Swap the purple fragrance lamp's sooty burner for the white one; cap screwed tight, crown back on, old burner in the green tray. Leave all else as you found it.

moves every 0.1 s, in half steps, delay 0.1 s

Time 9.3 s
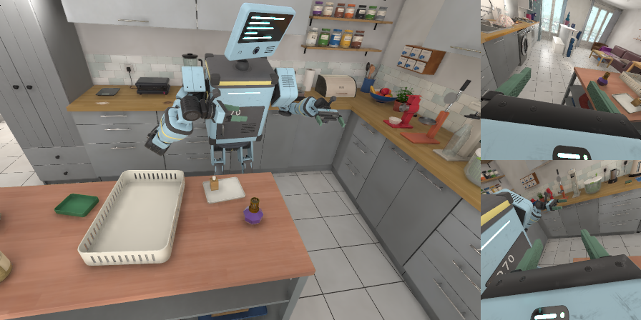C534 R505591465590524535533514407075e409632474 L624618513497513401400500503110e589641629

R534594399507564542500 L437548402507512497500e568508449
R533596397507564542500 L435548404506514499500e564520434
R532596399509564543500 L433548403506514499500e554530420
R530592400509564543500e554484469 L431548405507514497500e539540408
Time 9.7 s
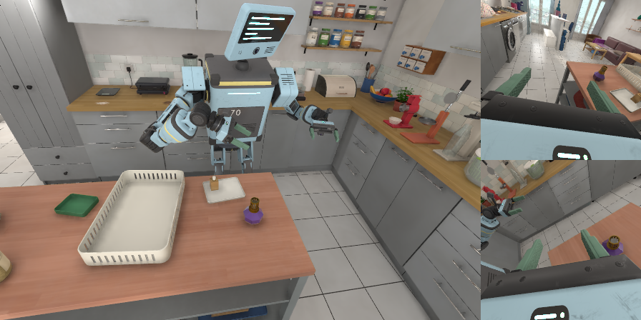C534 R512612443585552496482522404075e406627472 L611629491487518402401501513110e603643619

R528594400509564543500 L428550408507514497500e499570393
R526594401509564543500 L426550410507514497500e449596378
R522590407507562542500 L419548411507514497500e414598371
R517572422504554538500 L414546416507514497500e417572384
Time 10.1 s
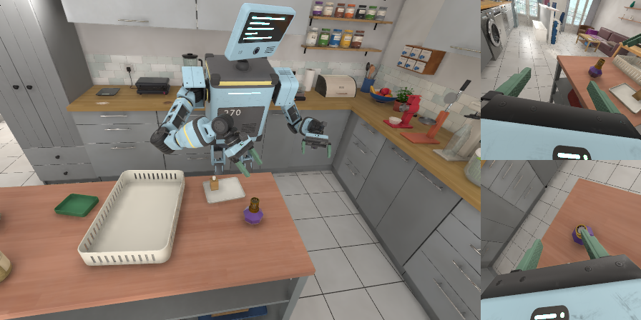C534 R518632422555577467435514425075e420624465 L595639471478522405403502523110e603657596

R515560442504542529500 L411548419509514498500e443542404
R511538461504528519500 L410548423507514497500
R507520479502516511500 L408548427506514499500
R502510490501508506500 L404550432506514499500
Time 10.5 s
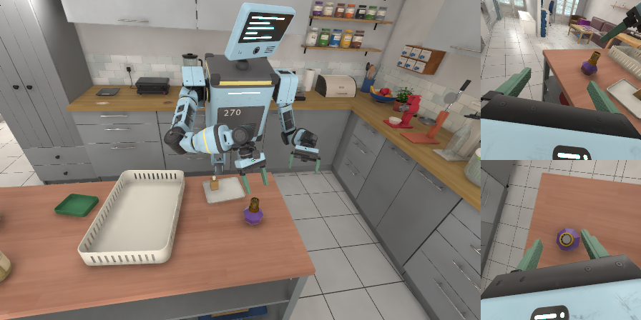C534 R521643411529586458416502446075e436621461 L576650453469528409406502533110e590668574

R501506496 L402548433507514497500
R500502498500502500500 L401548437507514497500
L401548439506514499500e461502436
L400548441506514499500e460498438
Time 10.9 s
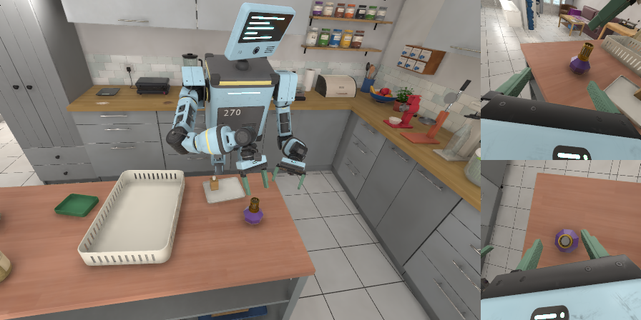C534 R521645410526587457414500448075e438620461 L555661439460532414410502543110e580671559

L403546446507512497500e458494440
L416538455507510497500
L434532465504508499500
L458520476502506500500
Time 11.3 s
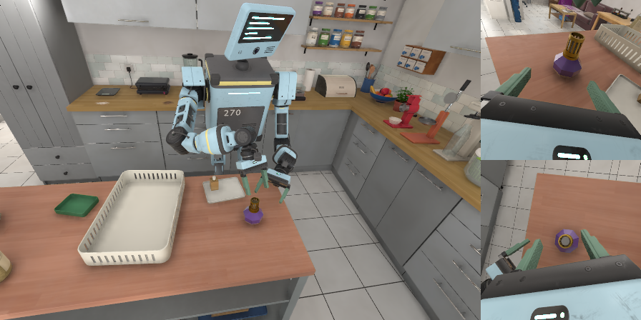C534 R521644410526586457414500448075e439621461 L535670427453537420414501551110e571670546

L478512487502504500500
L489504494
L495502497
L498502500
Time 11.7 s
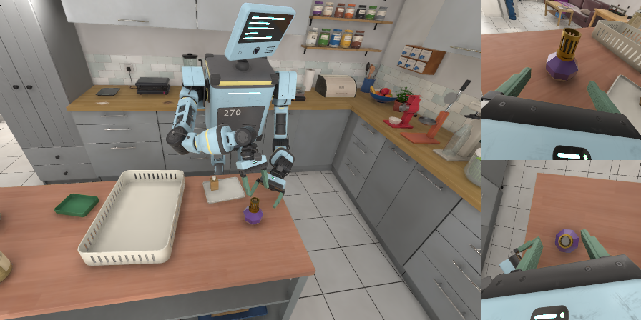C534 R521644410526587457414500448075e439621461 L530672424450537422415500553110e568669542

hold
hold
R498518498 L490508488
R498534498500500502500 L479516473
R497546497 L472520461
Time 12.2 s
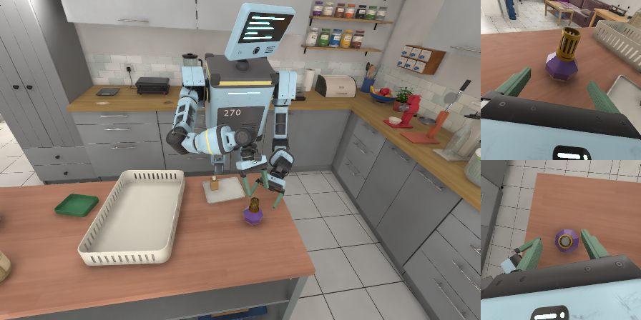C534 R521646410526586457415500448075e438621461 L530673423451537421415500553110e567668541

R497548497500500500500 L469518454
R497554497 L469518454
R498550498 L469516454
R500544500 L474514460
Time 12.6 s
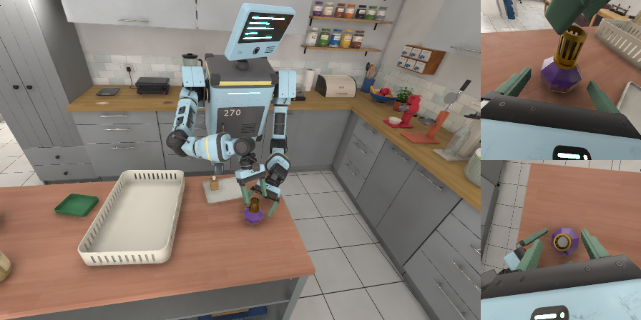C534 R520656409526587457415500448075e437626463 L523677414450537422415500553110e563665533

R500534500 L481512467
R502520502 L489506483
L497502495500498500500
hold
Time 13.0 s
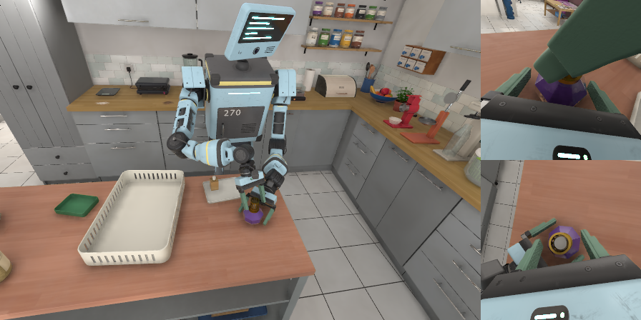C534 R520664409525587457414499448075e437629465 L519680407450537422415500553110e559661526

R500498500500500500460 L500500500500500500460
R500500498500500500460 L500500500500500500460
R500500498500500500460 L502500500500500500460
R500500500500500500469 L500500500500500500460
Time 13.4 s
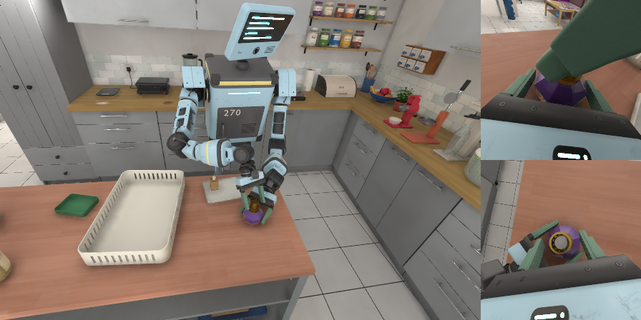C534 R520664409525587457415499448061e437629465 L519680407451537421415500553086e559661526

L500500500500500500490e508500500
L500500500500500500490
L500500500500500500490
R498500500500500500494
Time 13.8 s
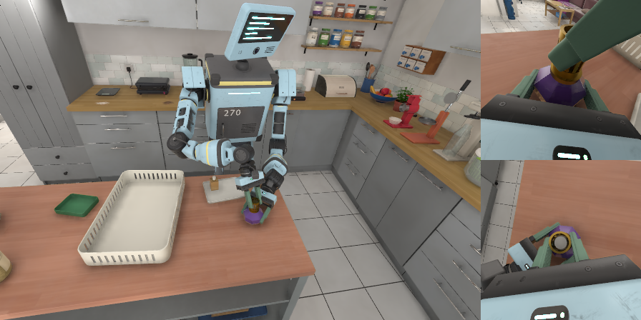C534 R521664409525587457415499448034e437629465 L519680407451537421415500553080e560661526

hold
hold
hold
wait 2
R502478500
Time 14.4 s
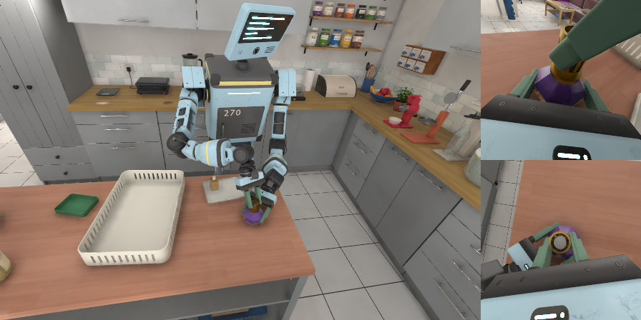C534 R520664409525587457415499448034e437629465 L519680407451537421415500553080e560661526

R500456500
R500442500
R497446497
R488464487500502500500
